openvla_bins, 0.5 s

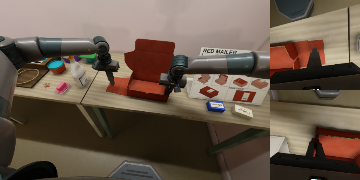R 202 20 699, 5 48 88, -98 -16 14, 9. L -148 -45 725, 7 65 76, -97 -12 19, 0. Base. Camera 1352, 0 -65 -76

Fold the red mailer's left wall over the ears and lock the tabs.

128 128 128 128 128 128 0 99 126 142 131 123 133 0 128 128 128
